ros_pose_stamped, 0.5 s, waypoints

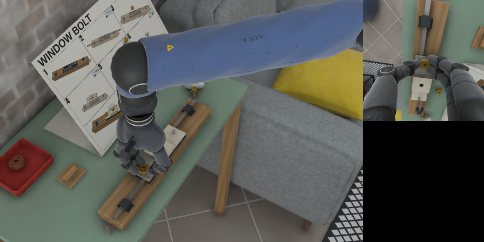R 671 -660 67, 1 0 -100, 96 -27 1, 14, tips 0 -19 176, 15 18 177, -15 18 178. Base. Camera 466 -67 992, 12 -62 -77, -98 -19 0
pose: {position: {x: 0.6707, y: -0.6600, z: 0.0670}, orientation: {x: 0.797, y: 0.604, z: 0.002, w: 0.003}}
gripper: {position: 0.0142}
thumb: {thumb_x: 0.0000, thumb_y: -0.0188, thumb_z: 0.1760}
index: {index_x: 0.0152, index_y: 0.0178, index_z: 0.1773}
middle: {middle_x: -0.0152, middle_y: 0.0180, middle_z: 0.1777}
base: {forward: 0.0000, left: 0.0000, turn_left: 0.000}

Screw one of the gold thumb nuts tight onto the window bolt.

pose: {position: {x: 0.6723, y: -0.6596, z: 0.0705}, orientation: {x: 0.892, y: 0.451, z: 0.005, w: 0.002}}
gripper: {position: 0.0239}
thumb: {thumb_x: 0.0000, thumb_y: -0.0238, thumb_z: 0.1759}
index: {index_x: 0.0152, index_y: 0.0227, index_z: 0.1771}
middle: {middle_x: -0.0152, middle_y: 0.0223, middle_z: 0.1779}
base: {forward: 0.0001, left: 0.0000, turn_left: 0.000}
